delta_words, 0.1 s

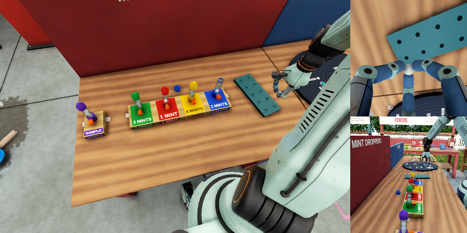R 464 557 417, 1 100 0, 45 0 89, 14, tips 0 -15 146, 14 7 146, -12 7 146. Base. Head -14 62. Camera 685, 0 88 47, 100 0 0

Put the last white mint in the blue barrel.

R left 58 up 16 away 14 tipaway 0 close 14t500504498i494497497m506496497 B500500500 E501500
